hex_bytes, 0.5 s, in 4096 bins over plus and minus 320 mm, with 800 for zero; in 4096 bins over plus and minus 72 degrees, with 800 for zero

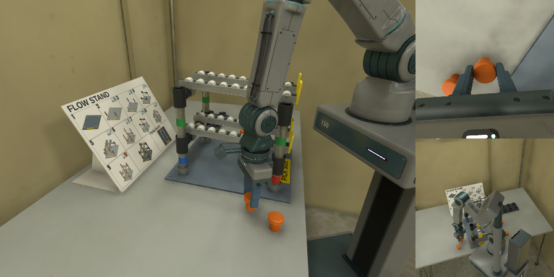R 114 425 527, 0 100 0, -22 0 98, 38. Base. Camera 1227, 0 43 90, 100 0 0

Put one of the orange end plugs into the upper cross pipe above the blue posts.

83F85B505800800800BFB800800800
